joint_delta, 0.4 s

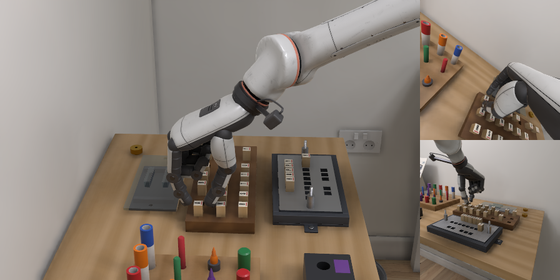R joints 41 6 114 22 29 -50, 543 -336 60, 4 -3 -100, 93 -37 5, 7, tips 21 46 176, 23 87 178, 8 62 106, -14 57 93, -31 55 85. Torso joints 365. Base. Camera 781 586 642, -25 -86 -44, -96 28 -2

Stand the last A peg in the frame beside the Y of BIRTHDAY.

R502505510531483478501t500500500i500500500m500500500r500500500l501500500 B500500500
